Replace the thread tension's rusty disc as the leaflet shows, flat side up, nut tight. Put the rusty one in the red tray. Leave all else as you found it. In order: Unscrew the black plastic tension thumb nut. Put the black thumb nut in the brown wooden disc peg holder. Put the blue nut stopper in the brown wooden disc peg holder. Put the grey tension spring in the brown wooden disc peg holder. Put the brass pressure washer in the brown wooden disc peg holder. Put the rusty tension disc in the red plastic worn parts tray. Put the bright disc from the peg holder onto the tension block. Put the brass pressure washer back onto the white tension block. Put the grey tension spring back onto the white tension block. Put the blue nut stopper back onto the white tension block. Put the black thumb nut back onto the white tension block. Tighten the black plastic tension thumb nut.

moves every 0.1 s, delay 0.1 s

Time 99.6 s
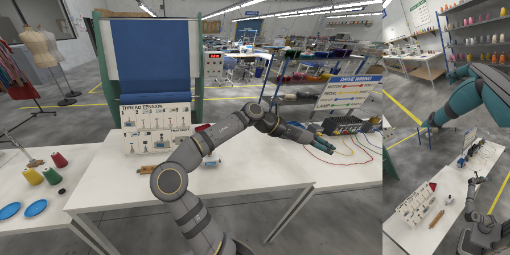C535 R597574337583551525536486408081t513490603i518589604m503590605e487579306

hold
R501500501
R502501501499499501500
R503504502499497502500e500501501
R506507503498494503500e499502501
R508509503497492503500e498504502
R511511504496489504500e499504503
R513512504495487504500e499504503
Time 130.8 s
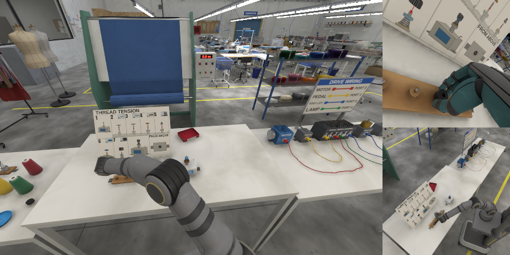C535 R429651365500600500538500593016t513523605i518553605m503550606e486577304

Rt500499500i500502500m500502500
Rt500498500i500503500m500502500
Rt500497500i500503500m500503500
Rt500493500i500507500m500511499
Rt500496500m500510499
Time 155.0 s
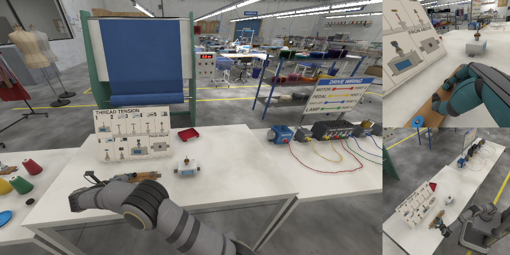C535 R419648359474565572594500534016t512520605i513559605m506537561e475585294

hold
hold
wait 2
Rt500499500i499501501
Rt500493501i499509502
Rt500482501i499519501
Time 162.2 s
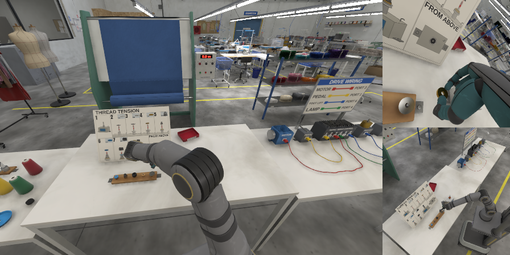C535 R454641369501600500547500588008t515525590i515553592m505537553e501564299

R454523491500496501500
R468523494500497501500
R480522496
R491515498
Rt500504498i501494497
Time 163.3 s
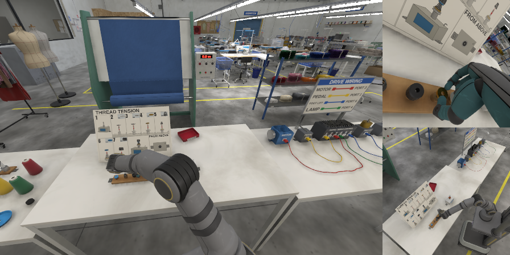C535 R440651366500600500544500590008t515524590i515553592m505537554e492572303

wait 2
R501500500
R501501500
R501503500
R501504500
R501504500
R501504500
R501505500
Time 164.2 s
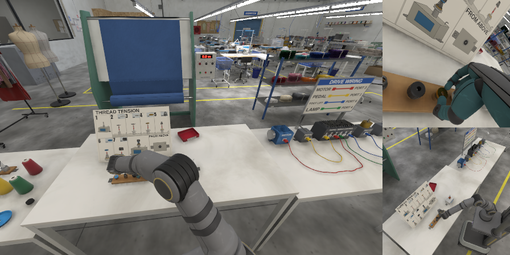C535 R440652366500600500544500590008t515524590i515553592m505537554e492572303

R501506500
hold
R501502501
hold
hold
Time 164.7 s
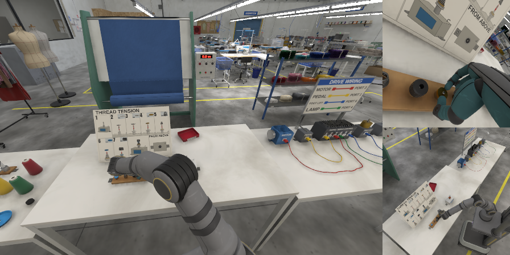C535 R440654366500600500544500590008t515524590i515553592m505537554e491573303

Rt500501499i500498499
Rt500501500i500500501
Rt500499500i500501500
Rt500498500i500502500
Rt500497500i500503500
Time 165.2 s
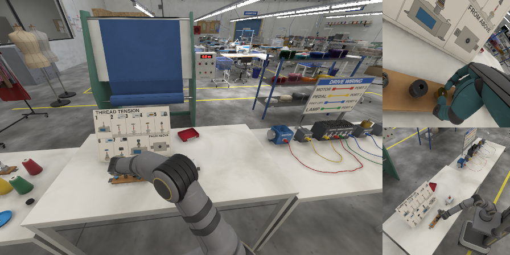C535 R440654366500600500544500590009t515524590i515553592m505537554e491573303

Rt499493501i499507500m500499503
Rt499495500i499507499m500500505
Rm500500505
Rm500500505
hold
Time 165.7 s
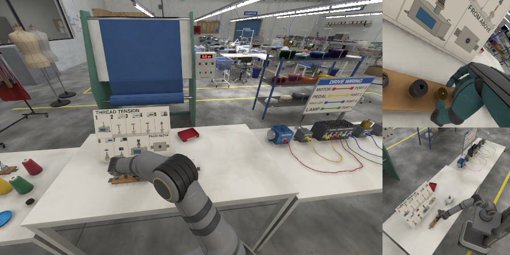C535 R440654366500600500544500590019t514518590i514561591m505537560e491573303

R501495500
R501486500m500500501
R504476501
R511468503500502500500m500500501
R525466506500503500500
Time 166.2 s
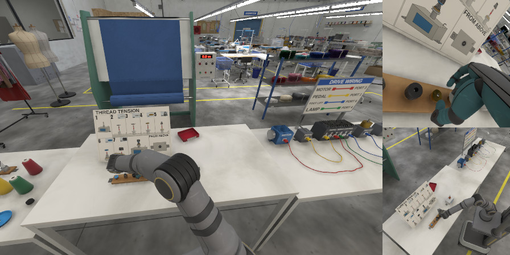C535 R441647366500600500544500590019t514518590i514561591m505537562e494570302

R543468509500504500500
R557472512500505500500
R565475513500505500500
R567477514500505500500
R568478514500505499500
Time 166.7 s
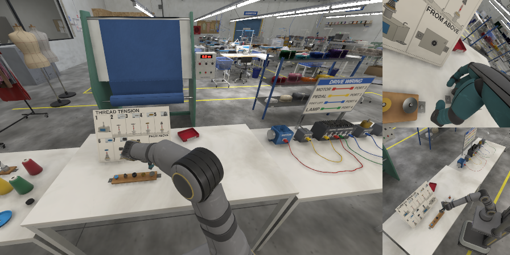C535 R460637370499600500549500587019t514518590i514561591m505537562e504562298

R567478514499505499500
R566478514499505500500
R562484513500505500500
R554496511500505500500
R540509508500505499500
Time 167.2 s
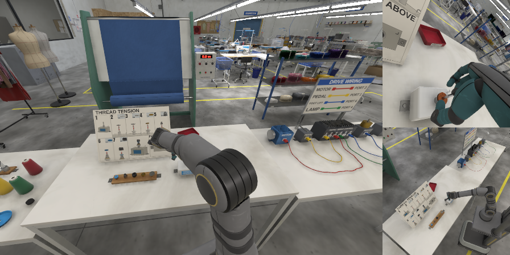C535 R487628376499600500555500584019t514518590i514561591m505537562e516556291

R523520505
R510524503
R504525501500501500500
R501522500
R500521500
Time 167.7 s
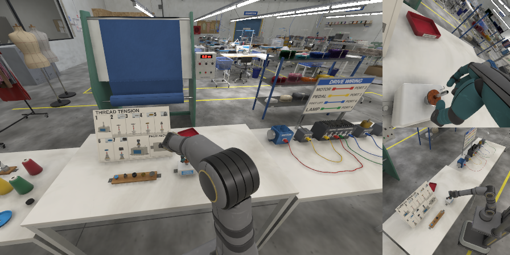C535 R496636377500600500558500581019t514518590i514561591m505537562e517556292

R500516500
R500510501
hold
hold
hold
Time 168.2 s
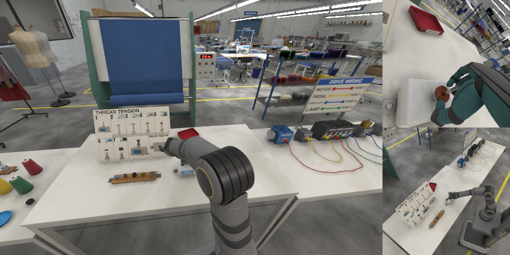C535 R495642377500600500558500581019t514518590i514561591m505537562e516557294

Rt500503500i500498500
Rt500505500i500495500
hold
Rt501503500i501496500
Rt500497500i500495500
Rt500499499i500498499
R501500500t500502499i500498499m500500498
R500497500m500500497
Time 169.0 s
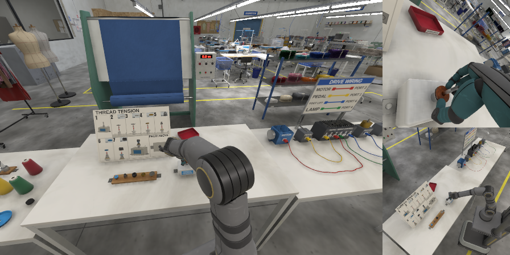C535 R495642377500600500558500581013t514520590i514555591m505537562e516557294

R500493500t500504499i500497499
R500489501i501496499m500500497
R501486500i501495499
R501484500
R501483500
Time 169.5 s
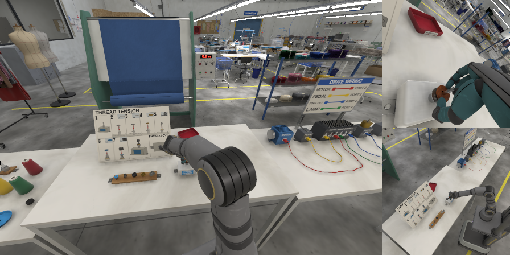C535 R495638377500600500558500581012t514522590i515556592m505537558e517556292

R500483501
R500484501
R500484501
R501484502
R501484509503501503500
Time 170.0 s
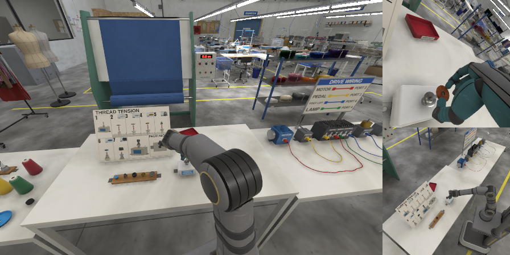C535 R495632377500600500558500581012t514522590i515556592m505537558e518555290

R502487518506501507500
R502494532508502510500
R503503545509502512500
R503510555510502513500
R503514560511502514500e492516534
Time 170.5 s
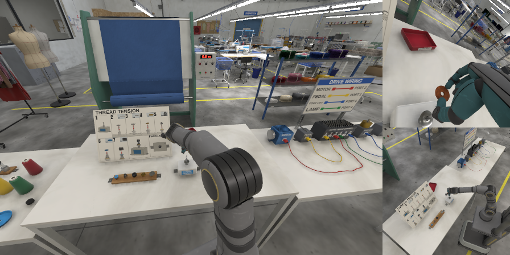C535 R496628389489599509560500580012t514522590i515556592m505537558e518557296

R503515562512503514500
R503516563512503514500
R503516563513503514500
R503517564513502515500
R503516564513502515500
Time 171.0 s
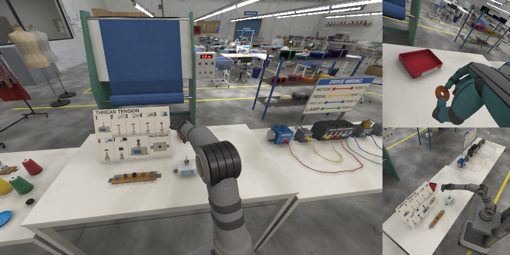C535 R496634415470592525563499577012t514522590i515556592m505537558e516567312

R503516563513502515500
R503516563513503515500
R502517561512503514500
R502518554511502513500e511556535
R502518545510502511500
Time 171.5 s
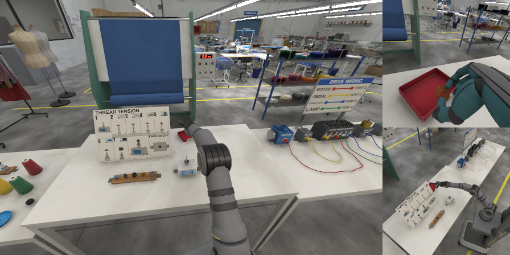C535 R497640439455580540566500575012t514522590i515556592m505537558e518582326

R504519532507502508500
R503519520505501505500
R501514510t501503499i501494497
hold
hold
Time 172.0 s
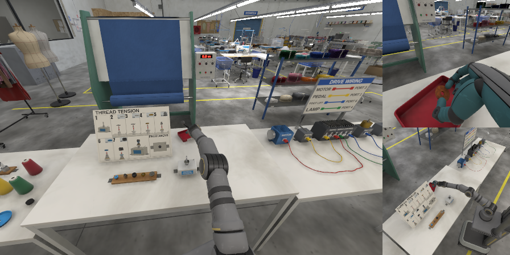C535 R497647452448571547567500574012t514522590i515555592m505537558e520600334

hold
hold
hold
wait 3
R500504504
R500509507
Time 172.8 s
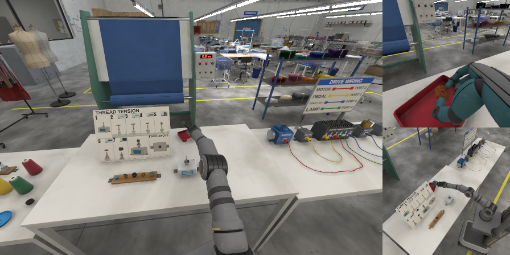C535 R497648453448571548567500574012t515522591i515555591m505537558e520601334

R500514507
R500516504
R500517502
R500516501t500504498i501495498
R500512500
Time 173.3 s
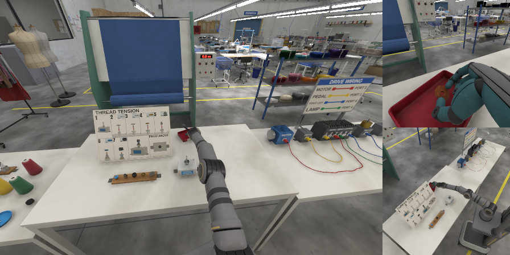C535 R497654455448571548567500574012t515522591i515555591m505537558e519609335

hold
hold
hold
hold
Rt500503499i500496499
Rt500501500i500499500
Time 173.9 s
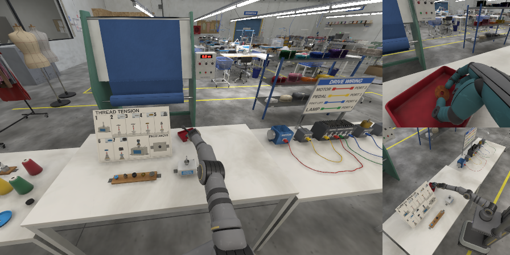C535 R497656455448571548567500574012t515522591i515555592m505537558e519611336

Rt500499500i500501500
Rt500498500i500502500
Rt500497500i500502500
Rt499496500i499505500m500500501
Rm500500503
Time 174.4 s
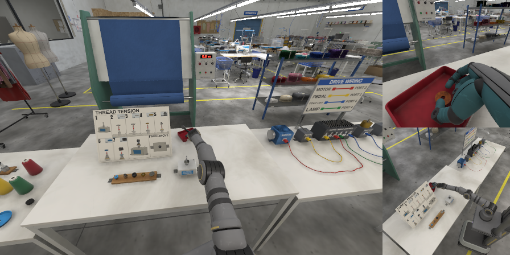C535 R497656455448571548567500574015t514519591i515557592m505537558e519611336

Rm500500504
R501498500
R501490500
R501481500
R500469498498500498500
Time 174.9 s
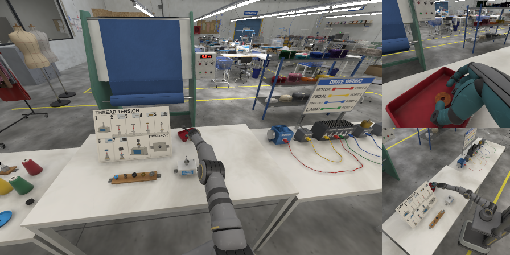C535 R497654455448571548567500574019t514517591i514561592m505537562e519609336

R500461493497499496500
R499458480495498493500
R499460465494497492500
R499465450493497491500
R500471441493497491500e501427459
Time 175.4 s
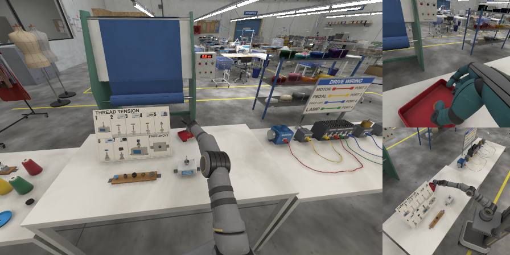C535 R496640447452577543565499576019t514517591i514561592m505537562e521595332

R500475436492497491500e499435455
R500477435492497491500e499445453
R499478435492497490500
R496480435492497490500
R490482435492497490500
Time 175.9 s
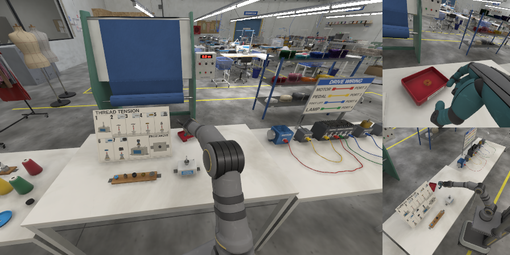C535 R496629418463587532562497579019t514517591i514561592m505537562e521565310

R483485437492496490500
R474489439491496490500
R466494442491496490500
R459499447491497490500
R453504452492497490500
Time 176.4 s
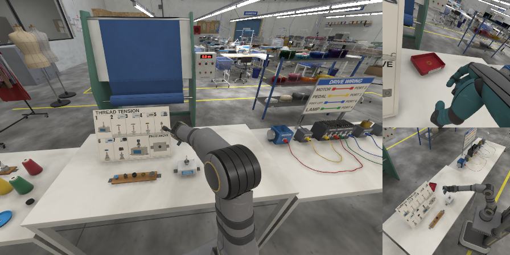C535 R486625393474594521557498582019t514517591i514561592m505537562e519557294

R449509456492497490500
R447513459493497490500
R447519462493497490500
R449526465493497490500
R452533470492497491500
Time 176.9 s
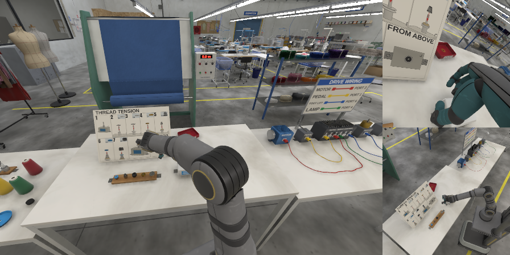C535 R465631375488599510554498584019t514517591i514561592m505537562e512559296

R456539475493497491500
R466541482494497492500
R476539487495497493500
R487533493496498496500
R494527497497499497500
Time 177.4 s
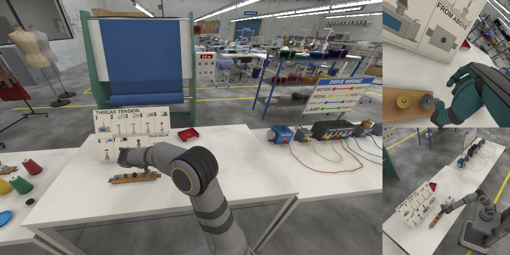C535 R452646368498600502550499586019t514517591i514561592m505537562e502566303

R498523499
R500519500
R501513500
hold
hold
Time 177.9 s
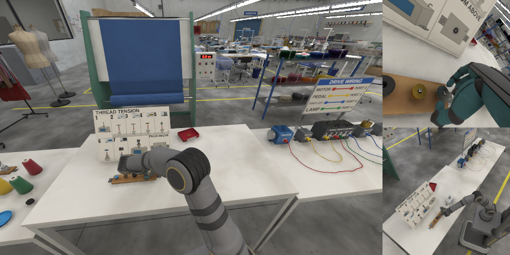C535 R451654367500600500550500587019t514517591i514561592m505537562e499570307

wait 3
Rt500504500i500497500
Rt501506500i501495500
Ri501495500
Ri501495500
Rt500498499i500499499
